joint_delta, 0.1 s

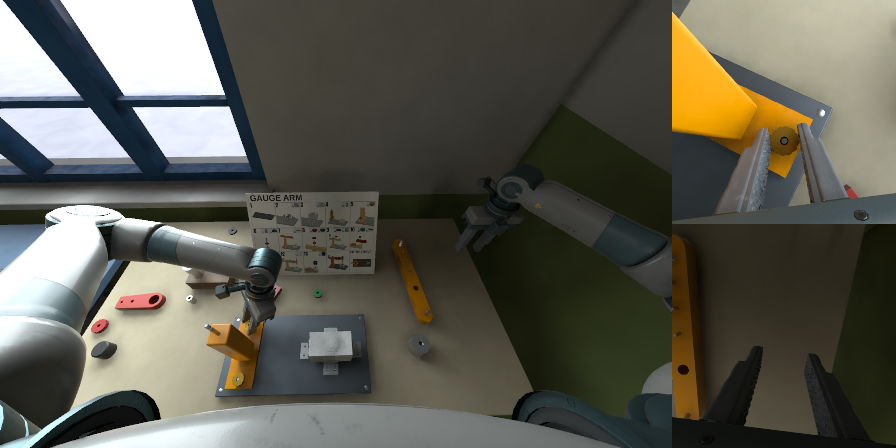R joints 47 62 -53 108 -109 94 38, 532 -421 141, 0 0 -100, 2 -100 0, 46. L joints 68 39 -112 127 69 -93 40, 327 255 39, -23 35 -91, 82 57 1, 30. Torso joints 822. Base. Head 0 50. Camera 133 -2 734, 64 0 -77, 0 -100 0

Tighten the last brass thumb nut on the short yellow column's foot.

L512460445542423467377497 B500500500 E500500
